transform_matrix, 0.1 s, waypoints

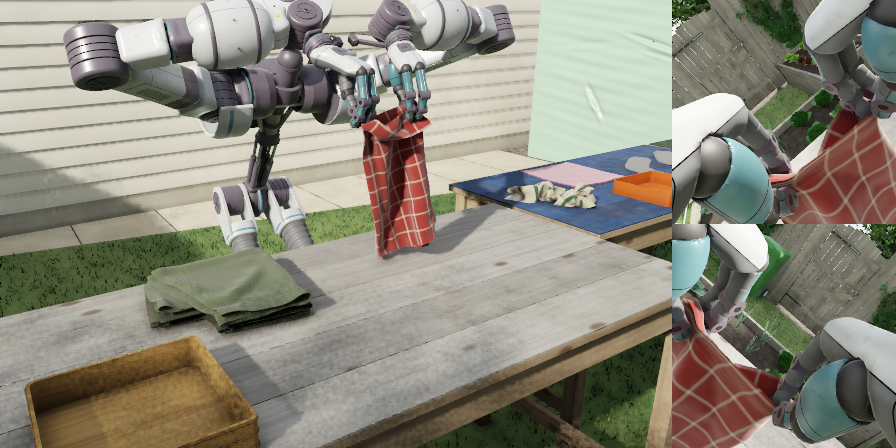R 649 -89 1167, 21 0 -98, 95 22 20, 0, tips 23 58 152, 30 75 154, 6 59 152. L 649 51 1169, 20 -1 -98, -95 22 -20, 0, tips 23 -50 151, 29 -70 154, 6 -70 153. Base. Camera 1742 -795 1383, -81 48 -33, 51 86 -2
right matrix: -0.215 0.954 0.209 0.649 0.975 0.221 -0.004 -0.089 -0.050 0.203 -0.978 1.167; gripper: 0.000; thumb: 0.023 0.058 0.152; index: 0.030 0.075 0.154; middle: 0.006 0.059 0.152
left matrix: -0.219 -0.955 0.201 0.649 -0.975 0.222 -0.008 0.051 -0.037 -0.198 -0.980 1.169; gripper: 0.000; thumb: 0.023 -0.050 0.151; index: 0.029 -0.070 0.154; middle: 0.006 -0.070 0.153
base: 0.000 0.000 0.000

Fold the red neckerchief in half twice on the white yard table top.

right matrix: -0.219 0.953 0.209 0.647 0.974 0.225 -0.005 -0.089 -0.051 0.203 -0.978 1.168; thumb: 0.025 0.083 0.139; index: 0.029 0.059 0.148; middle: 0.006 0.054 0.149
left matrix: -0.219 -0.954 0.203 0.648 -0.975 0.222 -0.008 0.051 -0.037 -0.199 -0.979 1.170; thumb: 0.025 -0.073 0.141; index: 0.029 -0.053 0.147; middle: 0.006 -0.063 0.150
base: -0.061 0.000 0.001
